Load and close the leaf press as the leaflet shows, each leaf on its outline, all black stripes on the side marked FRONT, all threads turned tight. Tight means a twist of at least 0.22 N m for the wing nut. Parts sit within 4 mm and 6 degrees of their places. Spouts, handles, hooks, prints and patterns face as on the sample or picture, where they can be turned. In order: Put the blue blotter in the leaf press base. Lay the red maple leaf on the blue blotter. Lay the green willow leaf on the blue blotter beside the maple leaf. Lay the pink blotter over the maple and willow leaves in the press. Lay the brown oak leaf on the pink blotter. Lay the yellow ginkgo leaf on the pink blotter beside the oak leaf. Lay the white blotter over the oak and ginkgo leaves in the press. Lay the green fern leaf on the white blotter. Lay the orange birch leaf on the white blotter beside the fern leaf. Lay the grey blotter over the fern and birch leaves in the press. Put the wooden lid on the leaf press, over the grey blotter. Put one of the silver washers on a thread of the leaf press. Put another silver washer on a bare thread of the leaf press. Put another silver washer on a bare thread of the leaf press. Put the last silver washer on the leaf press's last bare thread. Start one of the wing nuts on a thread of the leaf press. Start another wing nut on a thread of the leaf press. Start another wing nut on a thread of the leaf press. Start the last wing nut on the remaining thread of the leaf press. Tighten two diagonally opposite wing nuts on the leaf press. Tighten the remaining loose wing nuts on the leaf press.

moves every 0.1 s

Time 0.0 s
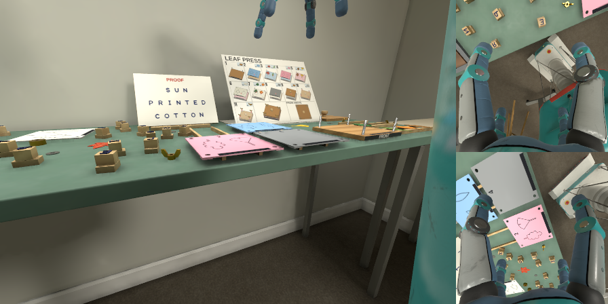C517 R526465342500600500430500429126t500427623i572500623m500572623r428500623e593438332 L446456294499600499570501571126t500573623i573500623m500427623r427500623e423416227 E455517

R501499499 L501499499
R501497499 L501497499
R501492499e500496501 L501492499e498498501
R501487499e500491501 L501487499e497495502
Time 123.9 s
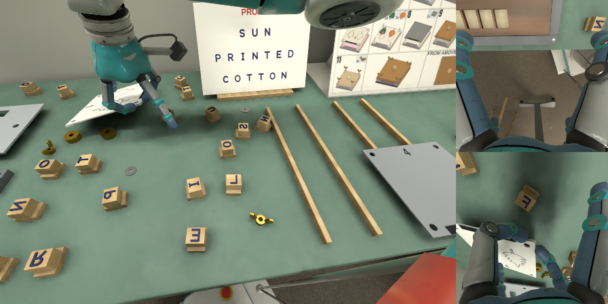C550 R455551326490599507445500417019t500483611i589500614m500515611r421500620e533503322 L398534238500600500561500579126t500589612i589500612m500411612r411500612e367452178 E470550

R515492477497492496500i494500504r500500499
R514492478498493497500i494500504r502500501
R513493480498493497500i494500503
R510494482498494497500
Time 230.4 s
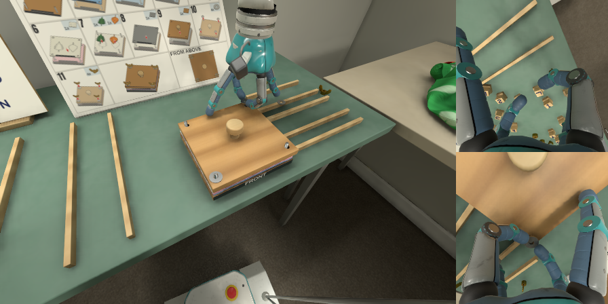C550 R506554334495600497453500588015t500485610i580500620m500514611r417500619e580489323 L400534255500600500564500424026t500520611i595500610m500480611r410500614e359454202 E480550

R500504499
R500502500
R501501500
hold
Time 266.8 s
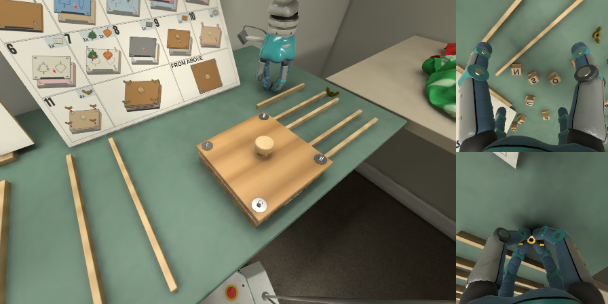C550 R526563367500600500593500537010t500488622i511500623m500511622r487500623e580491322 L400534255500600500565500424126t500572623i573500623m500428623r427500623e359456201 E480550

R501486500 Lt500488500i488500500m500512500r512500500
R499472499500498500500 Lt500489500i488500500r512500500
R498460496500495500500 Lt500492500i489500500m500510500r511500500
R497455489500485500500 Lt500494500i489500500m500511500r511500500
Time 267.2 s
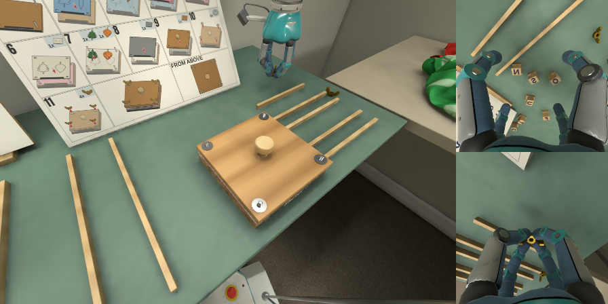C550 R526551366501600500590499543010t500488622i511500623m500511622r487500623e583486323 L400534255500600500565500424104t500559623i558500623m500441624r442500623e359456200 E480550

R494457479499470500500 Lt500495500i489500500m500511500r511500500
R493466472499459500500 Lt500495500i489500500m500511500r511500500
R492478469499454500500i493499496m499494497r508499496 Lt500494500i489500500m500511500r511500500
R491488468499453500500 Lt500493500i495500500m500504500r505500500
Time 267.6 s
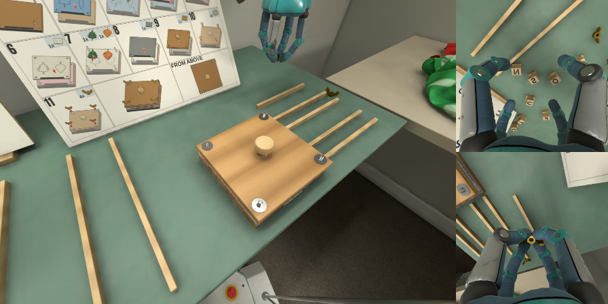C550 R523538354500600500548500588010t500488622i511500622m500511622r487500623e588479324 L400534255500600500565500424085t500552624i546500623m500454624r455500623e359456201 E480550

R491495468499452500500i493499496m499494497r508499496 Lt500492500i495500500m500504500r505500500
R492498467499452500500i493499497r508499497 Lt500491500m500503500
R492498467500452500500i493499497m499494497r508499496 Lt500501499i495500499m500505499r505500499
R492498468500452500500 Lt500497499i489500498m500512498r511500498
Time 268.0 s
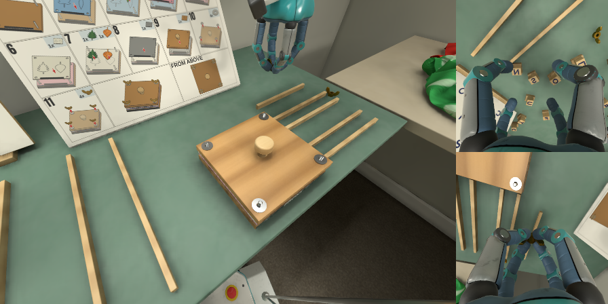C550 R519538340500600501479499598010t500488622i511500623m500512622r487500623e590477324 L400534255500600500565500424074t500546623i541500623m500458623r459500623e359456201 E480550

R491499468499452500500 Lt500499500i498500500m500501500r502500500
R491501469499453500500 Lt500493500i495500500m500505500r505500500
R492504470499456500500i493499496m499494497r507499496 Lt500497500i505500501m500496501r495500501
R494509475499464500500i493499496m499494497r507499496 Lm500497500
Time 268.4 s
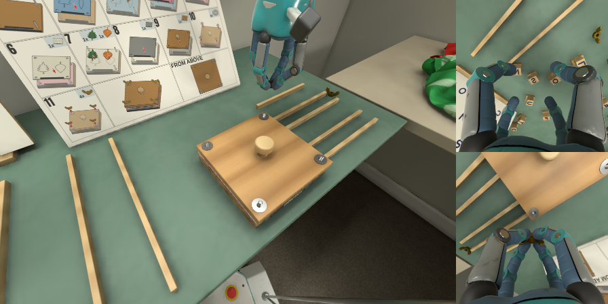C550 R516539329500600500427500568010t500488622i511500623m500512622r488500622e589477324 L400534255500600500565500424066t500541623i537500623m500462623r463500623e359456200 E480550

R496515484500477500500t500505497i493499496m499494497r507499496
R498516491500488500500i493499497m499494498r507499497
R500511496500495500500i493499497m499494498r507499497
R500505499i493499497m499493497r508499497
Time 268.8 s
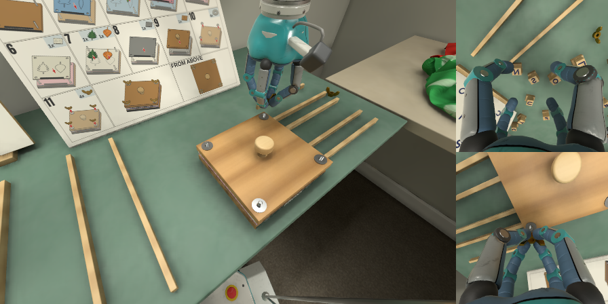C550 R515545324500600500413500549010t500489622i511500623m500512623r487500622e587480324 L400534255500600500565500424070t500542623i541500623m500459623r459500623e359456200 E480550

hold
R500500500
hold
hold
hold
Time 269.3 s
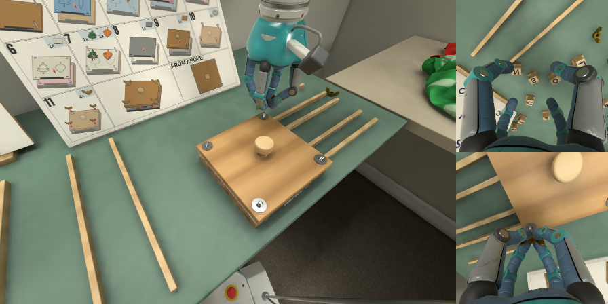C550 R515546324500600500413500549010t500489622i511500623m500512623r488500623e587481324 L400534255500600500565500424070t500542623i541500623m500459623r459500623e359456200 E480550

R502503500
R503507501
R503508500
R501507500
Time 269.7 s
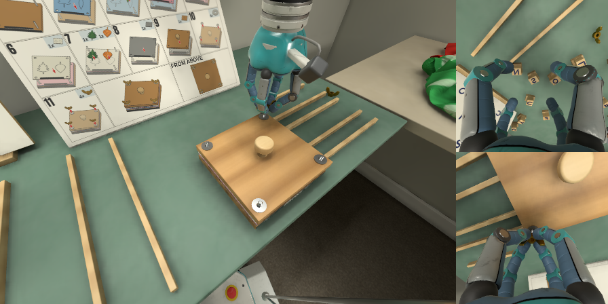C550 R516549325500600500413500549010t500489622i511500623m500512623r488500623e587482324 L400534255500600500565500424070t500542623i541500623m500459623r459500623e359456200 E480550

R500505499
R500504499500504500500
R500503499500525500500
R500502499500547500500
